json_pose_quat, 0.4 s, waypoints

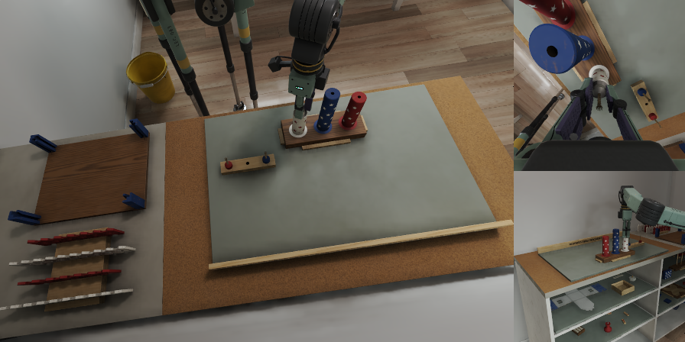R 632 17 142, 0 0 -100, 56 -83 0, 22. Base. Camera 935 -267 682, -37 15 -92, 54 84 -8
{"arm": {"position": [0.632, 0.017, 0.142], "rotation": [0.001, 0.956, 0.293, 0.002], "gripper": 0.022}, "base": [0.000, 0.000, 0.000]}

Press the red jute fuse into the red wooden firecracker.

{"arm": {"position": [0.632, 0.017, 0.143], "gripper": 0.034}}
